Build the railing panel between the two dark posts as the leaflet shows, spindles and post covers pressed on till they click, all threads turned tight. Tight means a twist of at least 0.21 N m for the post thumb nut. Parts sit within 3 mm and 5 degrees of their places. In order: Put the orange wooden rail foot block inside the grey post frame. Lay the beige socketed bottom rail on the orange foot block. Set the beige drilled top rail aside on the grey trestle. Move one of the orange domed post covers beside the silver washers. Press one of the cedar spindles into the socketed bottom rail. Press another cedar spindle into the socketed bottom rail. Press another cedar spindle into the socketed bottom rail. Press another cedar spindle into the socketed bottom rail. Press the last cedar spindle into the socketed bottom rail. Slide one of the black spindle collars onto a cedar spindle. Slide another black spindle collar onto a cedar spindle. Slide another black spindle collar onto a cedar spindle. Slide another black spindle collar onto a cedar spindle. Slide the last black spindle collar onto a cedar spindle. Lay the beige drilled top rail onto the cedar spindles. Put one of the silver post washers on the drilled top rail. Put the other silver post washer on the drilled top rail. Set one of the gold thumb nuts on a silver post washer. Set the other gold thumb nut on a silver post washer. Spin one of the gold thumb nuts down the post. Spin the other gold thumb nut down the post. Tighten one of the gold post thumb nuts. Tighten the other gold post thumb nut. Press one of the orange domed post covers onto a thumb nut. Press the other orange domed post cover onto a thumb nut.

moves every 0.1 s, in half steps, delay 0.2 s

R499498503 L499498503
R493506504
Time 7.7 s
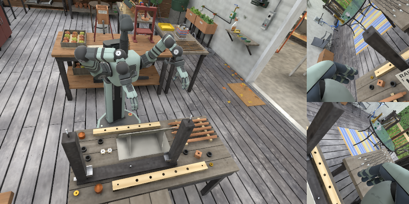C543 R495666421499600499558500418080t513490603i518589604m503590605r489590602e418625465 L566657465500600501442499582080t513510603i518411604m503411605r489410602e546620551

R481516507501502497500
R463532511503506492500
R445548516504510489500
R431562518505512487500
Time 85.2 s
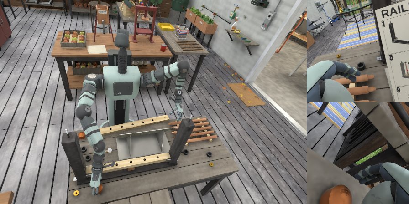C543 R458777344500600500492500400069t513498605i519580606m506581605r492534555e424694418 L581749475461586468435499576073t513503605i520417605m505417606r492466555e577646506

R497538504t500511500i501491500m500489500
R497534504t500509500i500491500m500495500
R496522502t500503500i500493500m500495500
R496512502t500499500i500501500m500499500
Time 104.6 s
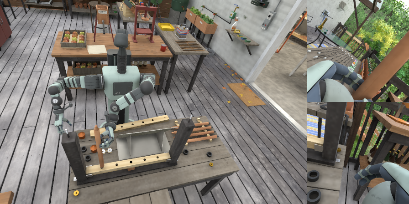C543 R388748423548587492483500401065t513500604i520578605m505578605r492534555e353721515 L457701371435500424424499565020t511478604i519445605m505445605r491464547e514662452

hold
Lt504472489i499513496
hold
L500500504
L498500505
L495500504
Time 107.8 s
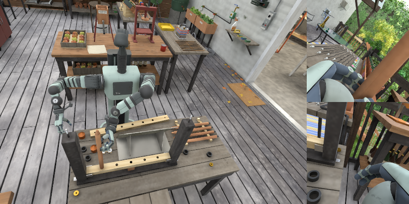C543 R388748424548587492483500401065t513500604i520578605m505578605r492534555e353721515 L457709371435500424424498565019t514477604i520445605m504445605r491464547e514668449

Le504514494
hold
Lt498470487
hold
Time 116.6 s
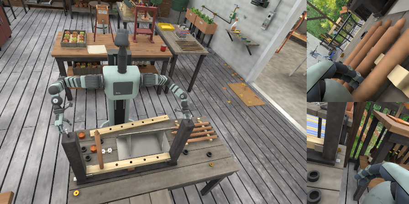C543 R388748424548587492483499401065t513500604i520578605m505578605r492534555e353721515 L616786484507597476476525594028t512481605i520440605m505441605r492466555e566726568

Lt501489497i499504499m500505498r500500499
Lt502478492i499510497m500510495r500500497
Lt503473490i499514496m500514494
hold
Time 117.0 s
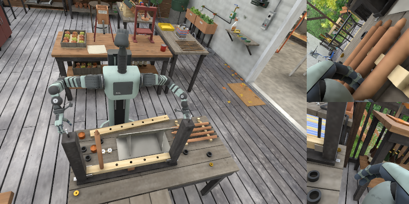C543 R388748424548587492483500401065t513500604i520578605m505578605r492534555e353721515 L616786484507597476477525594023t513478604i520443605m505443606r492466555e566726568

Lt503474490i498514496m499514494r500500498
Lr500500498
Lr500500498
hold
L500488500r500500498
L500474500
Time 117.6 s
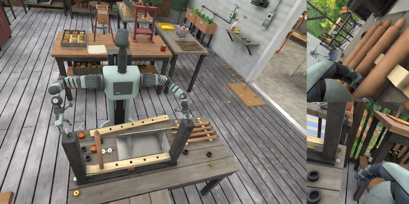C543 R388748424548587492483500401065t513500604i520578605m505578605r492534555e353721515 L616786484507597476476525594020t513476604i520444605m505444605r492466551e566726568

L497452499e499488507
L495432494499500503500r500499498e500484509
L489414486496498506500e505482506
L481402476495498507500
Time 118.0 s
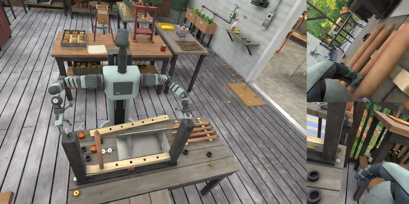C543 R388748424548587492484500401065t513500604i520578605m505578605r492534555e353721515 L616781484506597476477525594020t513476604i520444605m505444605r492466549e566725569

L471396463494498510500
L462396454491498513500r499499499
L457396448489498514500
L454396447489498514500e529486477
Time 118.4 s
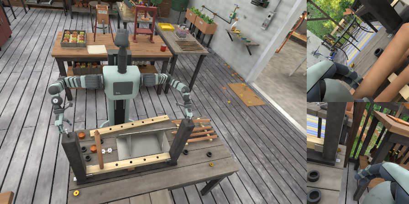C543 R388748424548587491483499401065t513500604i520578605m505578605r492534555e353721515 L612762479501596473474526593020t513477604i520444605m505444605r492465548e568720570

L450396447491498513500
L448400448491498513500
L443402448491498513500
L442400448489498514500
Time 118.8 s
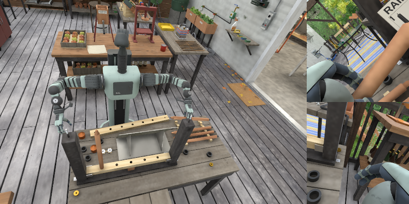C543 R388748424548587492483499401065t513500604i520578605m505578605r492534555e353721515 L602740468492594467470530591019t513477604i520444605m505444605r491464547e573717566

L440400449489498514500
L438402450489496514500
L436404451489496514500
L434404452487496515500
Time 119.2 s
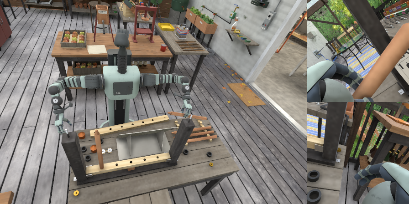C543 R388748424548587492483500401065t513500604i520578605m505578605r492534555e353721515 L591722459485591461466532588019t513477604i520444605m505444605r491464547e581710559

L432406455487498515500
L428406457486498513500
L425410456485496514500t501474489
L423412455484496517500
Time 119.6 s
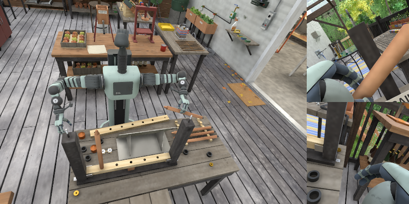C543 R388748423548587492483500401065t513500604i520578605m505578605r492534555e353721515 L576700447476585453460536584019t513477604i520444605m505444605r491464547e589700547

L420416454484498517500
L417420454482498518500
L414430451483498519500
L408436449482498522500
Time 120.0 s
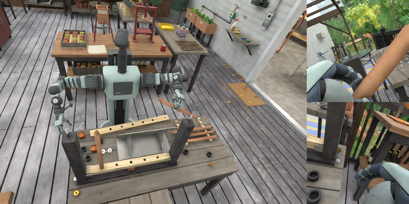C543 R388748423548587492483500401065t513500604i520578605m505578605r492534555e353721515 L561684439469577445454539580019t513476604i520444605m505444605r491464547e594687532

L405448446483500524500
L403458443481500525500
L400472437482500527500
L400486435485502528500e458450400
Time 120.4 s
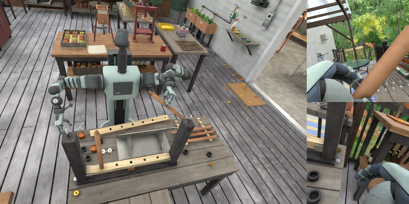C543 R388748423548587492483500401065t513500604i520578605m505578605r492534555e353721515 L540668426458563434446541574019t512476604i520444605m505444605r491464547e592671516

L399502434485502529500e453464394
L401514433486502531500
L403528434487502533500
L406538435488502535500
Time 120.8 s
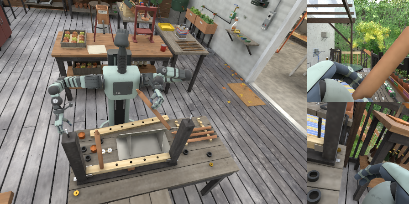C543 R388748423548587492483500401065t513500604i520578605m505578605r492534555e353721515 L518664412447546429439538570019t512476604i520444605m505444605r491464547e583660496

L409552437491500536500e430522394
L414562442493498537500e430540398
L420574445496498538500
L427582451497498539500
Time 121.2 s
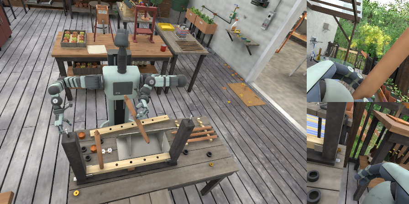C543 R388748423548587492483500401065t513500604i520578605m505578605r492534555e353721515 L498672397437526426432527568019t512476604i520444605m505444605r491464547e570660474

L442582455498496537500t503474490
L457574458499496530500
L476558460501498520500
L491542464501500511500
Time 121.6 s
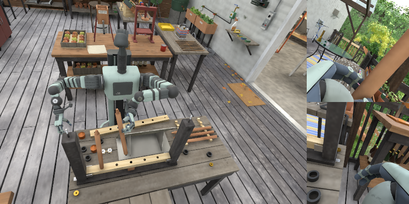C543 R388748423548587492483500401065t513500604i520578605m505578605r492534555e353721515 L482688386434507425425508566019t512476604i520444605m505444605r491464547e556670458

L501530475
L506522484
L505514493
L503508496
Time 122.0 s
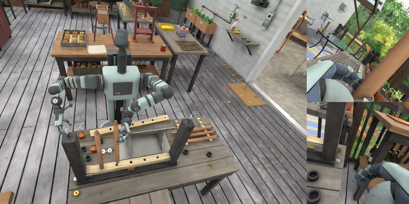C543 R388748423548587492483500401065t513500604i520578605m505578605r492534555e353721515 L478698378435501424424500565019t512476604i520444605m505444605r491464547e548668455

hold
hold
L502498504
hold
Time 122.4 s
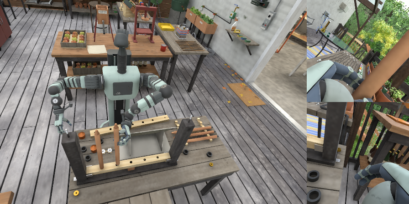C543 R388748423548587492483500401065t513500604i520578605m505578605r492534555e353721515 L479701376435501424424500565019t512476604i520444605m505444605r491464547e546667454

Lt504474490i498513495
hold
L502498504
L503496505
hold
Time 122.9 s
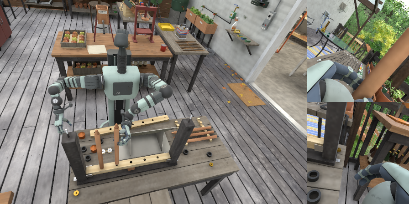C543 R388748423548587492483500401065t513500604i520578605m505578605r492534555e353721515 L479701376435501424424500565019t513477604i519444605m505444605r491464547e546667454

hold
hold
hold
L501500502
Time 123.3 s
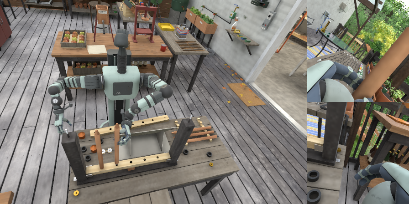C543 R388748423548587492483500401065t513500604i520578605m505578605r492534555e353721515 L479700377435501424424500565019t513477604i519444605m505444605r491464547e547667455

L502504504
L502508504
L502510504
L501508502
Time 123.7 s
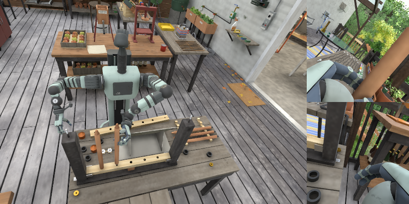C543 R388748423548587492483500401065t513500604i520578605m505578605r492534555e353721515 L479701377435501424424500565019t513477604i519444605m505444605r491464547e547667455

L501508502
L501510502
L502510504
L502510504
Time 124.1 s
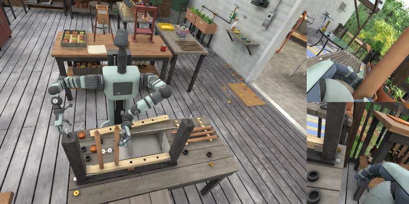C543 R388748423548587492483500401065t513500604i520578605m505578605r492534555e353721515 L479703377435501424424500565019t513477604i519444605m505444605r491464547e545667454

L501510502
L501510502
L501510502
L501510502
